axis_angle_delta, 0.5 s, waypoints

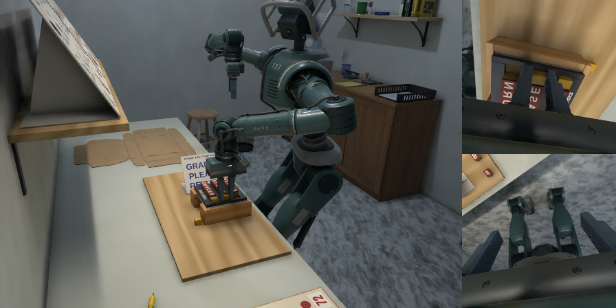R 272 -49 290, 0 0 -100, 0 -100 0, 110. L 325 429 89, 0 0 -100, 95 30 0, 19. Base. Camera 386 1398 628, -7 -92 -39, -100 7 1

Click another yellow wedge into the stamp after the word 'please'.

right position: 0.0 0.0 0.0
left position: 0.0 0.0 -1.6; rotation: -0.87 -0.47 -0.12 0.2; gripper: 1.0
base: 0.0 0.0 0.0
